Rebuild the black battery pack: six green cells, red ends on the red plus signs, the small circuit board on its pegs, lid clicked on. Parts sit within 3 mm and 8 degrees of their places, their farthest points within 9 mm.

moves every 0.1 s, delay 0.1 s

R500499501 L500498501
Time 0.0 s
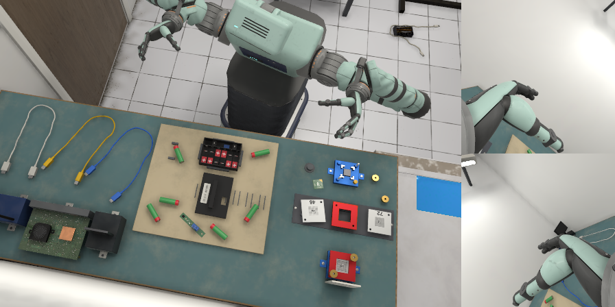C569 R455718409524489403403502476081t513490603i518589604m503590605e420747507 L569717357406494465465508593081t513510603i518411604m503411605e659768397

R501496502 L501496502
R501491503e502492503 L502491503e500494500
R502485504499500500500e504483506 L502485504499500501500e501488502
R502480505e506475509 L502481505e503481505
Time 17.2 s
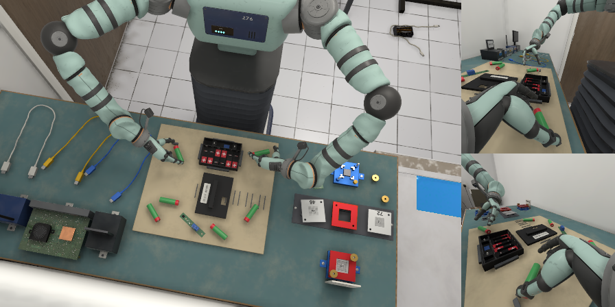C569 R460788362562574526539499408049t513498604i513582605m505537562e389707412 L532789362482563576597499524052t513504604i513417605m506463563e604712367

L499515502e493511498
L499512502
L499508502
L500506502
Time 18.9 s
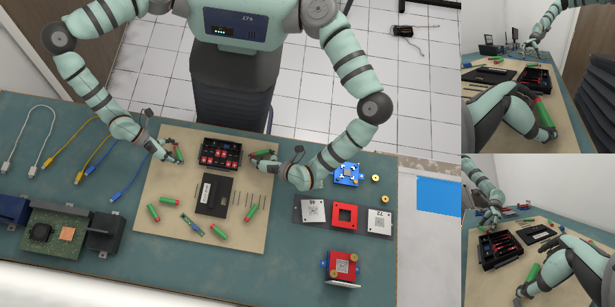C569 R460788362562574526539499408049t513498604i513582605m505537562e389707412 L531796363482563576597500524039t513496604i512425605m506463562e601718366

L500492501t501481499i501518499m500500497
L499480501499499500500m500500497
L497473501498495501500i502519499
L493471500497490502500i502518499m500500497
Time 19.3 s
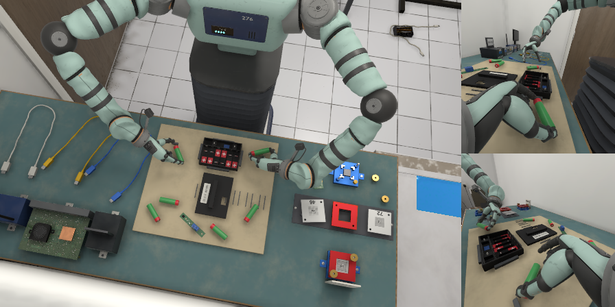C569 R460788362562574526539499408049t513498604i513582605m505537562e389707412 L531791363480564575597500525038t513495605i512425605m506463558e602715367

L491478500496486502500
L489487500496484502500
L488493500496483502500m500500498
L488496500496483502500
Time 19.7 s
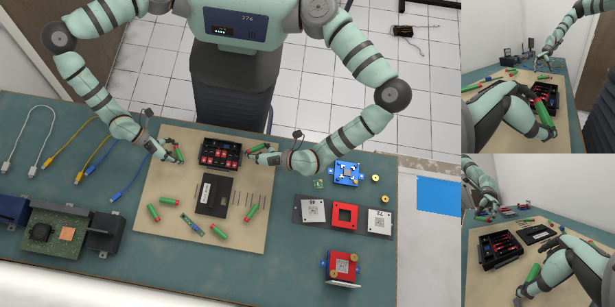C569 R460788362562574526539499408049t513498604i513582605m505537562e389707412 L526784362463567564589504546038t513495605i513425605m506463556e610709371

L489497500497483501500
L488497500498482501500m500499498
L488498500498482501500
L488499501499483501500
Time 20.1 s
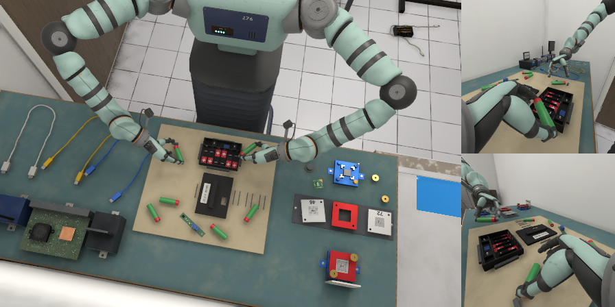C569 R460788362562574526539499408049t513498604i513582605m505537562e389707412 L520783361447569549573508568038t513495605i513425605m506463553e615712375

L488499501500483501500
L488500500500483502500
L487500500500483502500
L487501501501483502500
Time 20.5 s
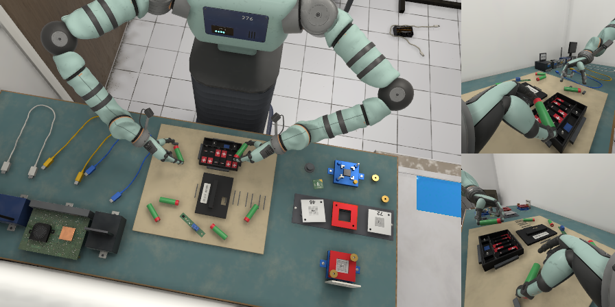C569 R460788362562574526539499408049t513498604i513582605m505537562e389707412 L514783360435568534553509584038t513495605i513425605m506462553e619722379

L488501500502483503500
L487502500502483504500
L488505500502484504500
L490509500501486503500
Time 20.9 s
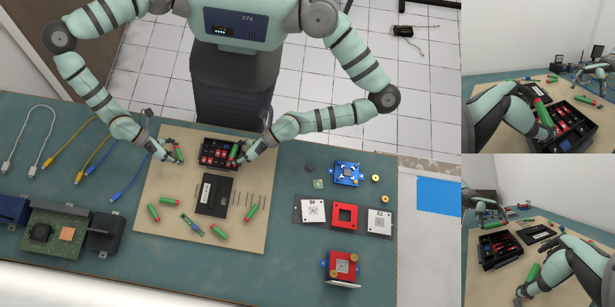C569 R460788362562574526539499408049t513498604i513582605m505537562e389707412 L508784359425564518529507595039t513495605i513425605m506462553e618738385

L493509501501490503500
hold
L499500501
hold
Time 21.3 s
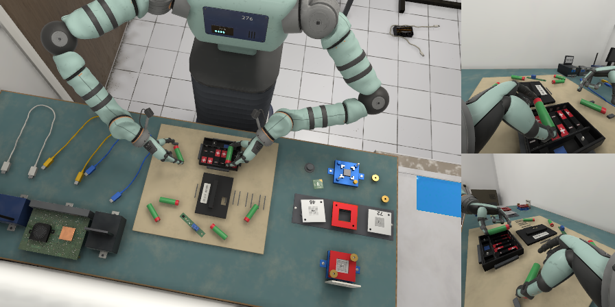C569 R460788362562574526539499408049t513498604i513582605m505537562e389707412 L505787358422561510518507598039t513495605i513425605m506462553e615750390

hold
R500506502 L501503502t503482499
R500512503 L501508502e498504501
R500513503501501500500 L501509501500499500500e498504501
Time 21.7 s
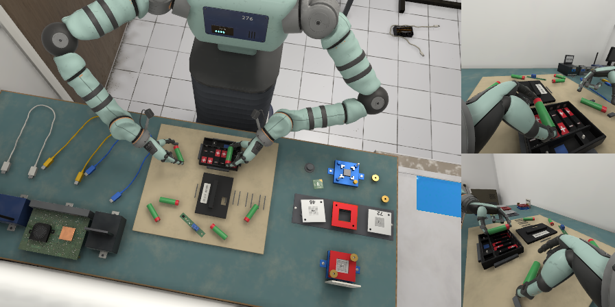C569 R460790362562574526539499408049t513498604i513582605m505537562e389708412 L505789359422561510518507598039t513495605i513425605m506462553e615750391

R501511503 L500507501
R501508502 L500505501
R500505501 L501503501t500482498
hold
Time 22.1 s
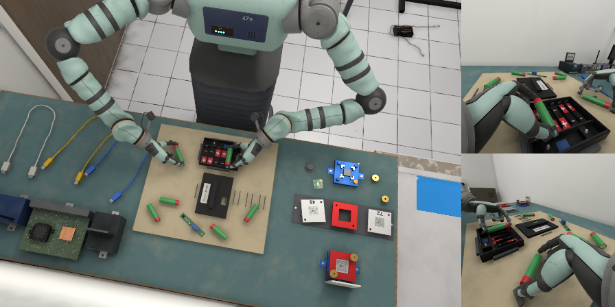C569 R460795363562574526538500408049t513498604i513582605m505537562e389712412 L505793359422561509517507598039t514495605i513425605m506462553e614752392

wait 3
Rt500505500i500495500 Lt500491500i500509500
Lt500500501i500500501
Rt499505500i499495500 Lt500501500i500499500
Rt499505500i499495500 Lt500501500i500499500
